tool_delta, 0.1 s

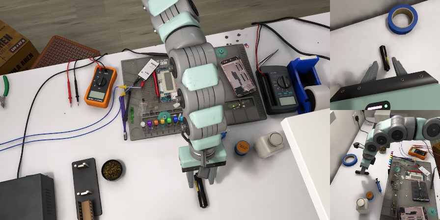R 96 810 118, 6 93 -36, -99 -1 -17, 46. Base. Camera 864, 0 93 38, 100 0 0

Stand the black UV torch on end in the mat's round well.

R489500526501500500500 B500500500
